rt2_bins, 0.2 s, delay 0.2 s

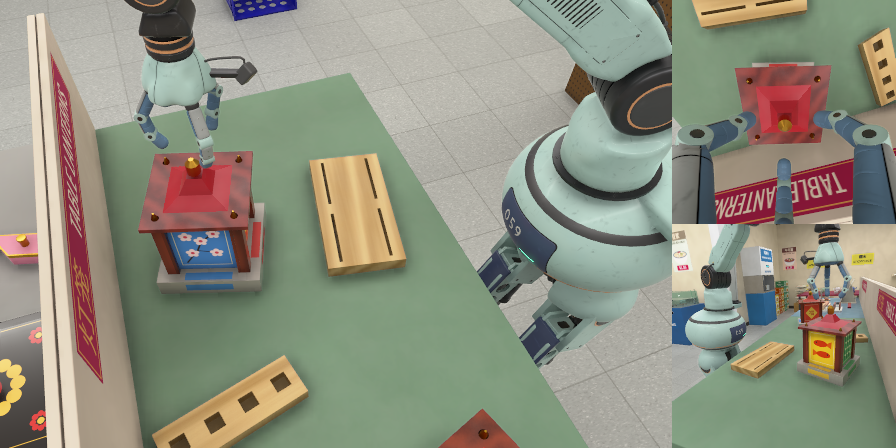R 596 -183 1076, 2 1 -100, 75 66 2, 73, tips 0 -44 146, 40 23 146, -38 22 146. Base. Camera 612 451 1630, -22 -58 -78, -94 35 1

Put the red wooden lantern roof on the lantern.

0 100 136 138 128 128 128 121 128 128 128 128 128 128 128 128 128 128 128 128
